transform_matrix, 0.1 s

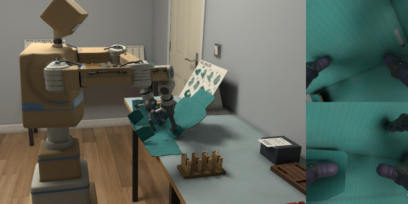R 520 -50 43, 15 33 -93, -29 91 28, 46, tips 0 -31 130, 0 32 131. L 489 37 18, 28 -19 -94, 55 84 -1, 73, tips 0 44 146, 0 -45 146. Base. Camera 83 -1463 589, 24 93 -27, 97 -24 2
right matrix: -0.945 -0.292 0.145 0.520 -0.231 0.914 0.334 -0.050 -0.230 0.283 -0.931 0.043; gripper: 0.046; thumb: 0.000 -0.031 0.130; index: 0.000 0.032 0.131
left matrix: -0.791 0.546 0.276 0.489 0.513 0.838 -0.189 0.037 -0.334 -0.008 -0.942 0.018; gripper: 0.073; thumb: 0.000 0.044 0.146; index: 0.000 -0.045 0.146
base: 0.000 0.000 0.000

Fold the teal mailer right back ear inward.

right matrix: -0.843 -0.519 0.143 0.502 -0.451 0.826 0.339 -0.076 -0.294 0.221 -0.930 0.052; gripper: 0.047
left matrix: -0.792 0.546 0.275 0.488 0.516 0.838 -0.179 0.037 -0.328 0.001 -0.945 0.012; gripper: 0.080; thumb: 0.000 0.047 0.146; index: 0.000 -0.049 0.147
